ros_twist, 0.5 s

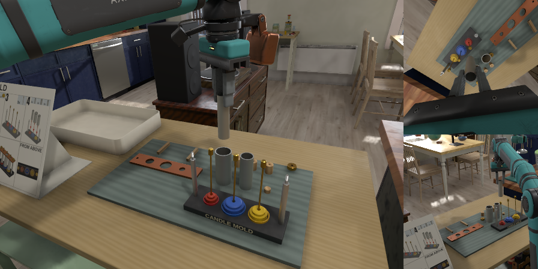R 610 -356 300, 0 0 -100, 65 76 0, 25. Camera 120 -495 489, 82 32 -48, 34 -94 -5

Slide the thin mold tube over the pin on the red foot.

twist: {linear: {x: -0.003, y: 0.003, z: -0.006}, angular: {x: 0.00, y: 0.00, z: 0.02}}
gripper: {position: 0.016}
